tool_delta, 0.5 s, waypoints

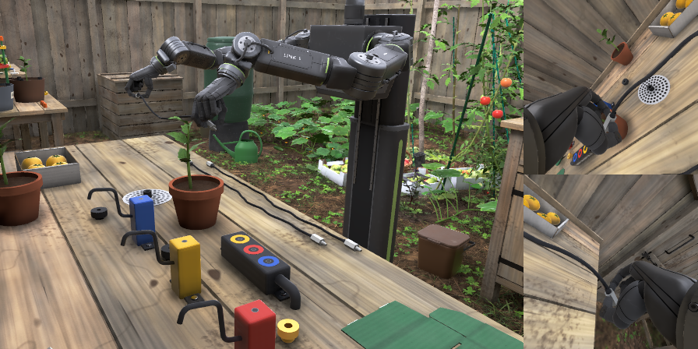R -406 237 1509, -21 98 2, -96 -21 -20, 2, tips 15 28 90, 17 49 91, 5 38 52, -8 36 47, -18 35 43. L -114 226 1016, 4 98 -19, 79 8 61, 2, tips 15 -29 90, 15 -49 91, 5 -37 52, -9 -35 47, -18 -35 43. Base. Camera 391, 1 31 95, 100 -2 0

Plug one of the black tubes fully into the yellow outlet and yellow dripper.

R502519401494532525498t501509496i500491496m500499500r500500500l500499500 L492492405502523492498t501492496i501509496m500500500r500500500l500500500 B500500500
